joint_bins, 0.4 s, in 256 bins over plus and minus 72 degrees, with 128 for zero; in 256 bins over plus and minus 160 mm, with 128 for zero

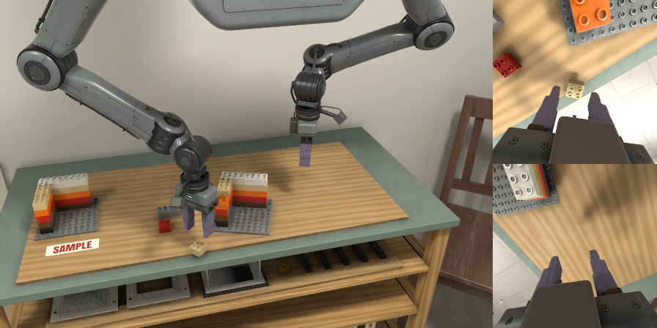R joints 22 45 -80 115 -62 -57 72, 182 -168 152, 0 0 -100, 92 -38 0, 47. L joints 30 38 -121 107 -17 -60 81, 49 162 76, 0 0 -100, -74 -67 0, 47. Torso joints 698. Base. Camera -861 287 787, 83 -23 -50, -27 -96 -1

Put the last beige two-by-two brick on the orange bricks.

128 128 128 128 128 128 128 126 129 127 122 125 136 131 123 126 128 128 128 128
